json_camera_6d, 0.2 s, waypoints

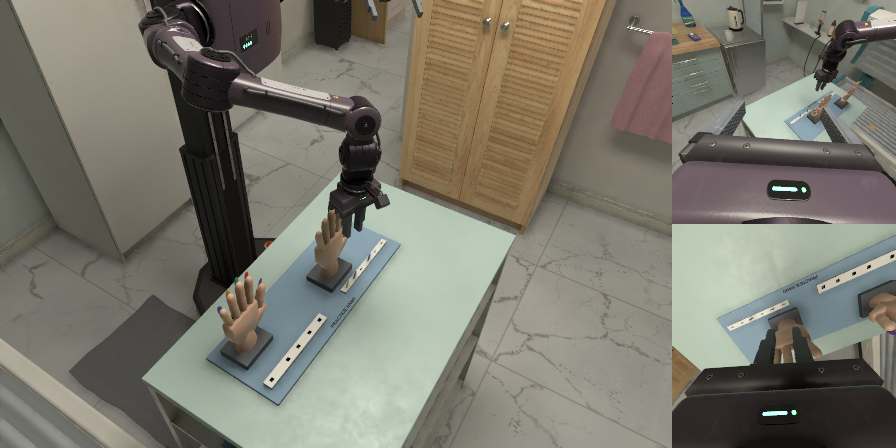R 37 10 1223, -4 73 68, -77 41 -48, 24. L 152 -528 1342, 22 92 -33, -96 15 -22, 110. Base. Camera 1107, 0 -70 -71
{"right": {"position": [0.037, 0.010, 1.223], "rotation": [0.631, 0.548, -0.549, -0.774, 0.407, -0.485], "gripper": 0.024}, "left": {"position": [0.152, -0.528, 1.342], "rotation": [0.148, -0.364, -0.920, -0.964, 0.153, -0.216], "gripper": 0.110}, "base": [0.000, 0.000, 0.000]}

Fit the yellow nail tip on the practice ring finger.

{"right": {"position": [0.047, 0.045, 1.242], "rotation": [0.245, 0.693, -0.678, -0.967, 0.120, -0.226], "gripper": 0.024}, "left": {"position": [0.152, -0.528, 1.342], "rotation": [0.147, -0.363, -0.920, -0.965, 0.154, -0.215], "gripper": 0.110}, "base": [0.000, 0.000, 0.000]}
